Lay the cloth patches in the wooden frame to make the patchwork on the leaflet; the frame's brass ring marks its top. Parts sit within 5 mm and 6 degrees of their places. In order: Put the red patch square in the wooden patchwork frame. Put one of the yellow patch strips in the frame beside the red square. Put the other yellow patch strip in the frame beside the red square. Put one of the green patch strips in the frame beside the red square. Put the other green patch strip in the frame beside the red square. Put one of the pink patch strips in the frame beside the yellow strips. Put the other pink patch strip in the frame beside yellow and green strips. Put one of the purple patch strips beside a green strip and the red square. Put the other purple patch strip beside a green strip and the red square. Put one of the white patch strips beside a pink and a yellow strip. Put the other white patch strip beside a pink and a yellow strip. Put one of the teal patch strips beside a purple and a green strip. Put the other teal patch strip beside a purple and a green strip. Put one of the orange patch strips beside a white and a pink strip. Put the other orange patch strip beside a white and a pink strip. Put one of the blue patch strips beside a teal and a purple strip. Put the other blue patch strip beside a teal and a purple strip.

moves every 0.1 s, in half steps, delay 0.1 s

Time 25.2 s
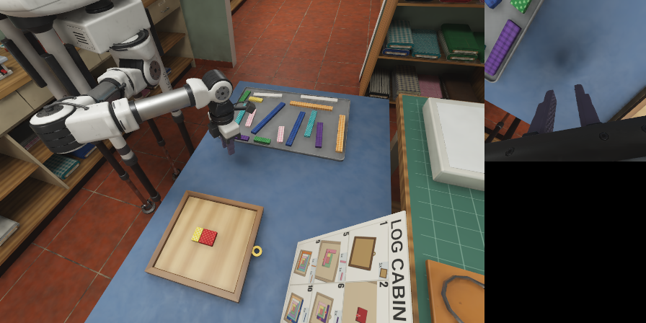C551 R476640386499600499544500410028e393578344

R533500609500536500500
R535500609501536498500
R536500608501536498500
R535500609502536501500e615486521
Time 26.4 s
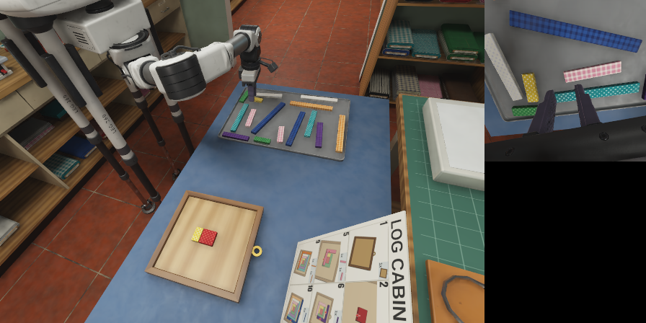C551 R497641452500600499471499404028e461566370

R524518568501522498500
R515520543502512501500
R505512519
hold
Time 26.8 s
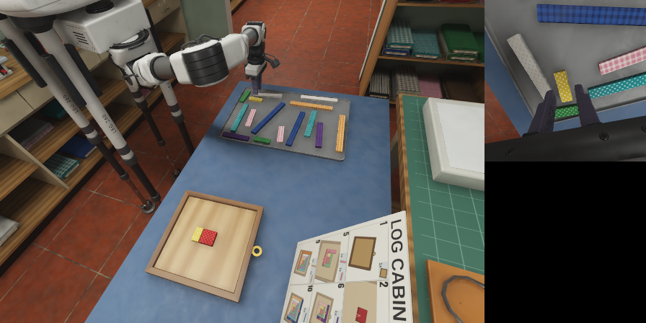C551 R500645462499600500461499408028e470567379

R500500500501500498500
hold
hold
R501514498e504514500
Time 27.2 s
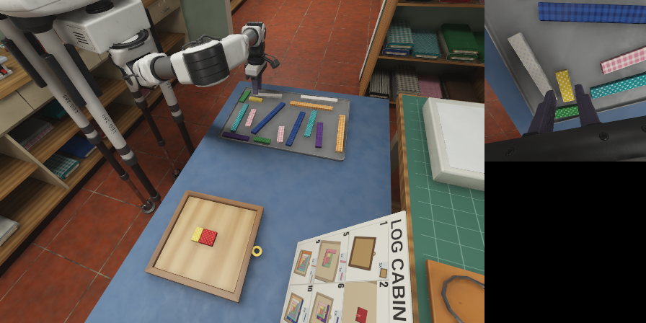C551 R500645462500600500461500408028e470567379

R500528500
R500540500
R500544500
R500538500
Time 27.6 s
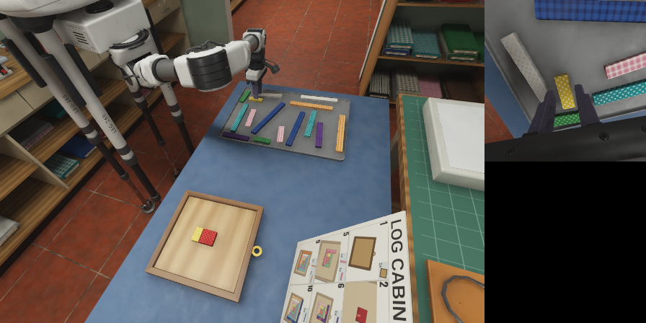C551 R500654462500600500461500408028e471571379

R500526500
hold
hold
R500500500
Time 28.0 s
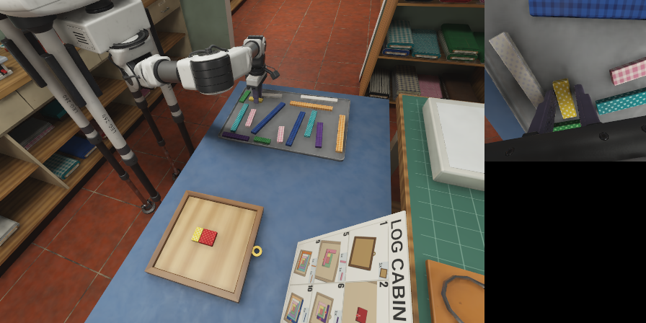C551 R500656462500600500461500408028e472573379

hold
R500500500500500500472
hold
R500500500
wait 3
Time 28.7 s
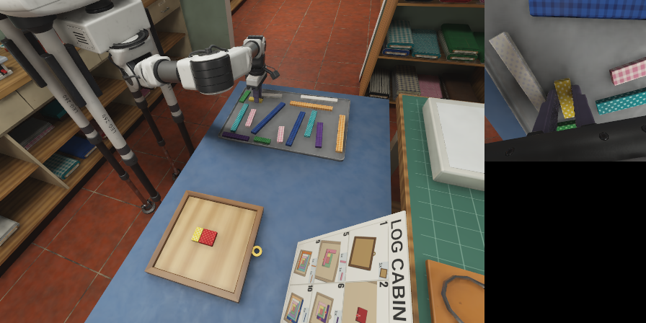C551 R500656462500600500461500408020e472573379

R500498500
R498484499
R498466495
R493444475
R487434452500498500500
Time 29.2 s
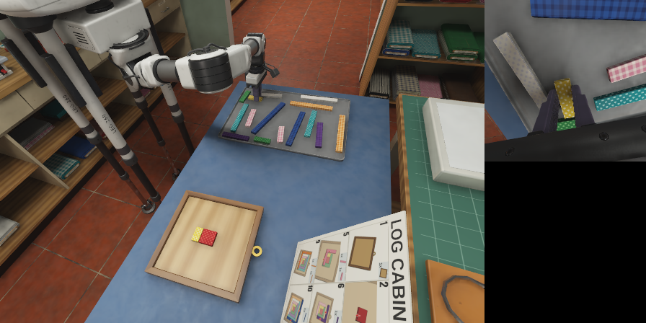C551 R500651461500600500461500408020e469569377

R481442425
R475458408499498502500
R471474395499498502500
R470486393
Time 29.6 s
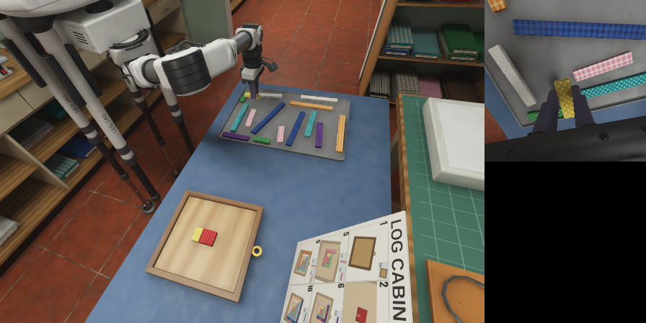C551 R496640445500600500462500407020e452564363

R470496393500496500500
R471500391
R471500391e394518452
R471500391499498502500
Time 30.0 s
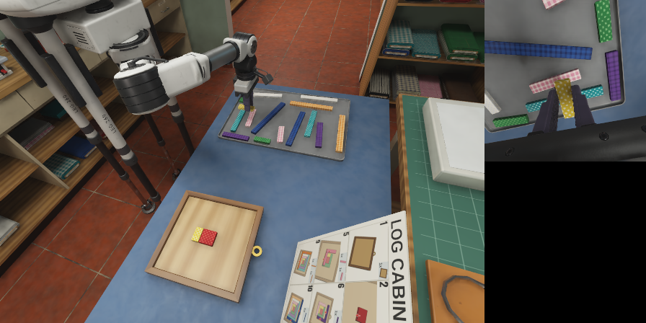C551 R489639419500600500464501407020e429566351

R471502391
R471500391497498501500
R470500393498496499500
R472500394
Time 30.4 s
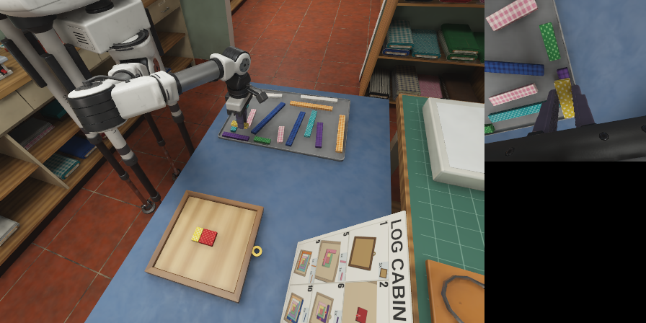C551 R483639396500600500466500406020e408570346

R471500391500498500500
R471500391
R471500391500498500500
R471500391
